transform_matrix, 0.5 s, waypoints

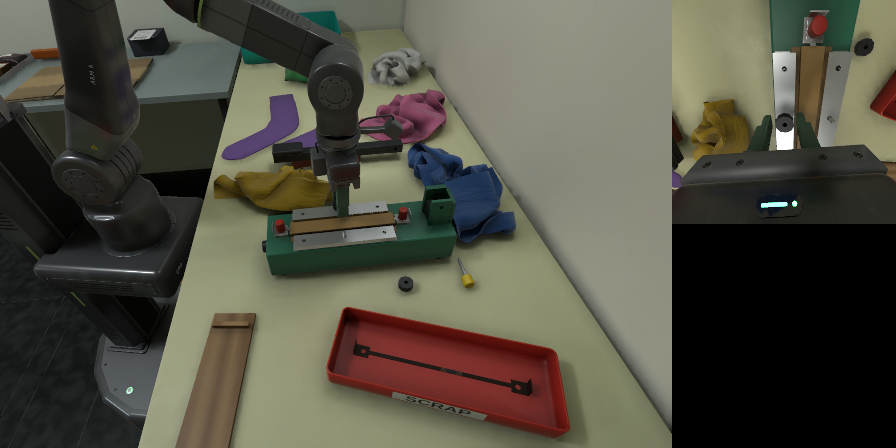R 539 -41 93, -1 0 -100, 28 -96 0, 34. Base. Camera 597 -528 529, -10 70 -71, 99 10 -4
matrix: 0.961 0.277 -0.006 0.539 0.277 -0.961 -0.003 -0.041 -0.007 0.002 -1.000 0.093; gripper: 0.034
base: 0.000 0.000 0.000

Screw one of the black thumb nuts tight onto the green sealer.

matrix: 0.267 0.964 -0.007 0.539 0.964 -0.267 -0.004 -0.042 -0.006 -0.006 -1.000 0.094
